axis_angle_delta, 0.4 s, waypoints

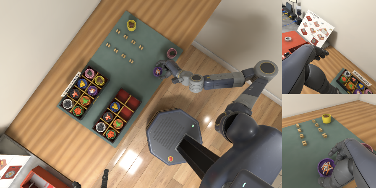R 461 -280 65, 44 44 -78, 71 -71 0, 39, tips 15 9 125, 15 83 125, 6 43 74, -10 41 66, -21 39 59. L 435 245 412, 66 -45 -60, -53 -84 4, 96, tips 15 12 123, 21 -106 124, 4 -106 125, -13 -107 122, -28 -104 102. Camera 450 -70 1060, 2 -5 -100, -82 -57 1

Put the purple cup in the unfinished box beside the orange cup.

right position: 0.0 0.0 -1.2; rotation: 0.46 0.04 -0.89 0.1; gripper: 2.8; thumb: 0.0 0.7 0.0; index: 0.0 -1.0 0.0; middle: 0.0 0.0 -0.1; ring: 0.0 0.0 0.0; little: 0.0 0.0 0.0
left position: 0.0 0.0 0.0; rotation: -0.74 0.32 -0.59 0.1
